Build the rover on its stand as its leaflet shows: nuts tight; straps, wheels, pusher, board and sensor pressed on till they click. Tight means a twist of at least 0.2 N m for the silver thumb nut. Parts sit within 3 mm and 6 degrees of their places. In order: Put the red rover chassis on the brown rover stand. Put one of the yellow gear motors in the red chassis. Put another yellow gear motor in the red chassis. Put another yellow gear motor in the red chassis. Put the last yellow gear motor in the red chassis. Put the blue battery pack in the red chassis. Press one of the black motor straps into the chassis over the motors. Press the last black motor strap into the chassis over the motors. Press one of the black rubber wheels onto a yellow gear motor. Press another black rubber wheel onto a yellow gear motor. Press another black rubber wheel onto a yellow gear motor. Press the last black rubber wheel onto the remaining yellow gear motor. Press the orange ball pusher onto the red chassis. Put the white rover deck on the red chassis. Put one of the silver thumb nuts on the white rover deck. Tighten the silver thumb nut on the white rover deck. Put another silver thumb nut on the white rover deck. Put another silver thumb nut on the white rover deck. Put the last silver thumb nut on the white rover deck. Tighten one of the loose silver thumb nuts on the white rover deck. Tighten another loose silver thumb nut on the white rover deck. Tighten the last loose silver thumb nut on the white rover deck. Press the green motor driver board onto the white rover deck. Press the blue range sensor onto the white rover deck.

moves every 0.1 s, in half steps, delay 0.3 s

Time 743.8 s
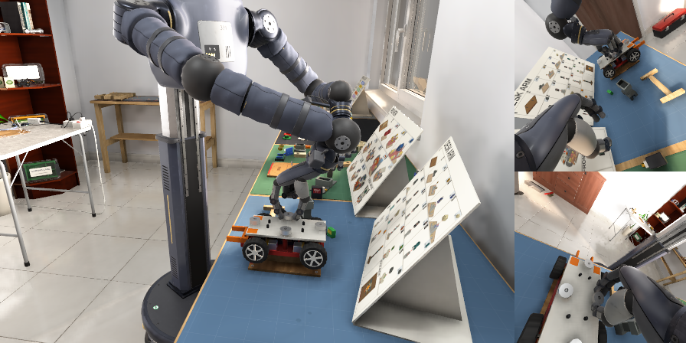C519 R517590435500600500413500550017t515532623i523564625m506564624r490540563l479539558e470514440 L556580498500600500507500600037t514480625i523427625m507427625r490460566l479461559e556539601

R498500499500592500500t503526489m500487494r500500497l500500498
R498500499500600500500t502524490i498488496m501488495l500500498
R498500499501602498500t502521492i498489497m501489496r500501497l500500498
R498500499499602497500t501520493m500490496l500501498e395512457
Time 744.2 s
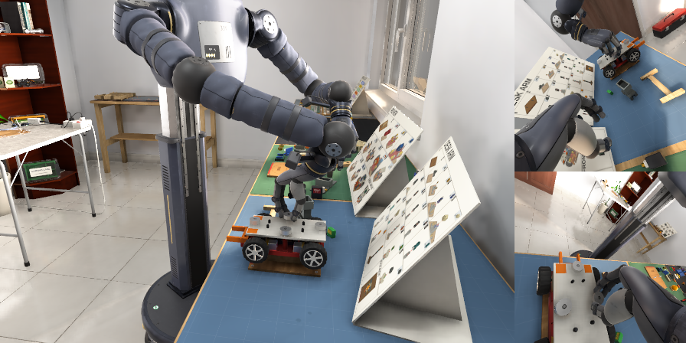C519 R517590435499600500442500582015t516533623i524563625m505563625r490540561l479540555e466515437 L556580498500600500507500600037t514480625i523427625m507427625r490460566l479461559e556539601

R498500499498602499500t501518494i498490497
R498502499500602500500t501517494i498490497m500490496r500501498l500501499
R498502499501600498500t501516494i498491497m500491496l500501499e400502479
R498500499499594497500t501515495m500492496r499501499
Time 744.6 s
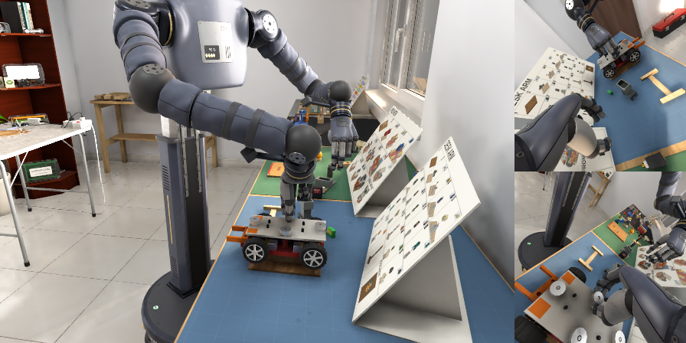C519 R516590435499600499525501597016t516533623i524564625m506564625r490541557l479541552e441519426 L556580498500600500507500600037t514480625i523427625m507427625r490460566l479461559e556539601

R498502499498586499500r499502499
R498502499498578499500t501516494m500491496
R500502500498572499500t501518494i499490497e454506502
R500502500500570500500t501519493i499489496m500490496e462526512
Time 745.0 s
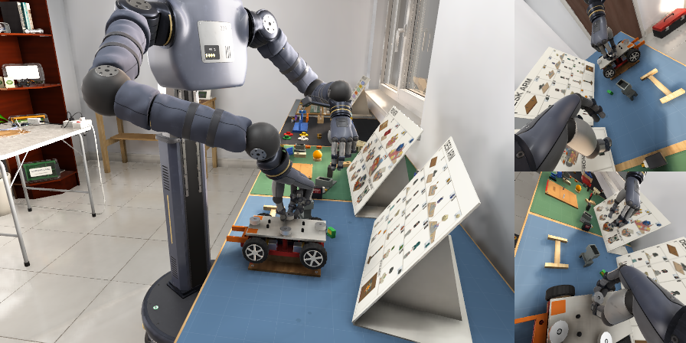C519 R516590435499600500578501563016t516533623i523564625m506564625r490542556l478542551e426519423 L556580498500600500507500600037t514480625i523427625m507427625r490460566l479461559e556539601

R500502500500570500500t501520493
R500502500500572500500i498490497
R500500500498576499500m500489496
R500500500498586499500
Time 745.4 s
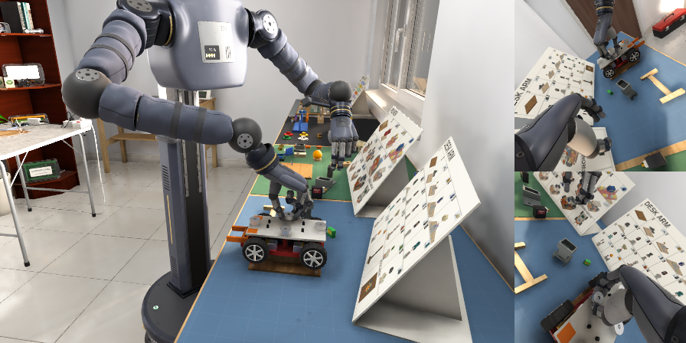C519 R516590436499600500599501513016t515533623i524563625m506564624r490543556l478542551e417520424 L556580498500600500507500600037t514480625i523427625m507427625r490460566l479461559e556540601

R502502501498596499500
R503502499500602500500
R503500499499602502500t502519493m499490496
R503500499499602502500
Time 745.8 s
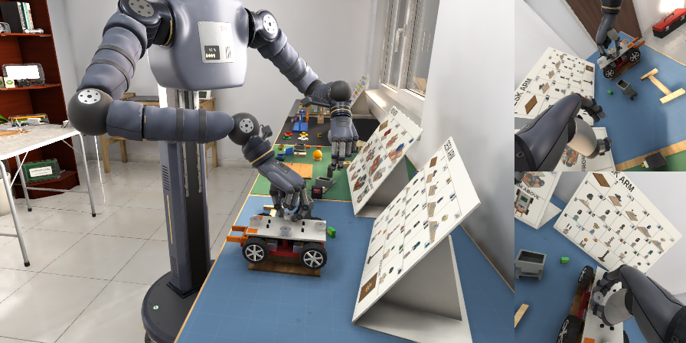C519 R516590436500600501589500454016t515533623i524564625m506564625r490543556l478542551e415530430 L556580498500600500507500600037t514480625i523427625m507427625r490460566l479461559e556540601

R503502499499602502500t502518493i498491497e583540556
R503502499499602502500
R503500499499600502500t502518494m500492497
R502500501499568502500t503519493
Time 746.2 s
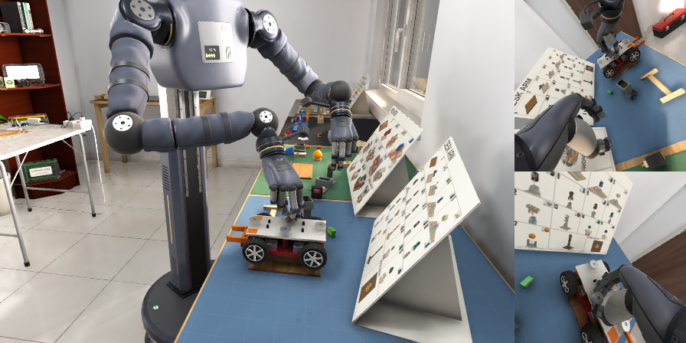C519 R516590436501600501532501405016t515532623i524563625m506563625r490543556l478542551e426544441 L556580498500600500507500600037t514480625i523427625m507427625r490460566l479461559e556540601

R500500500499526502500t503520493m500491496
R500500500499504502500
hold
hold
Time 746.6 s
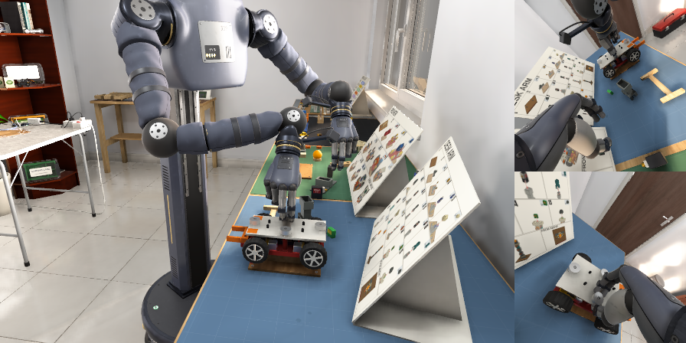C519 R517590436501600500473500404016t515532623i523563625m506563625r490543556l478542551e442549453 L556580498500600500507500600037t514480625i523427625m507427625r490460566l479461559e556539601

hold
hold
hold
Rt501512496i499495498m500495498
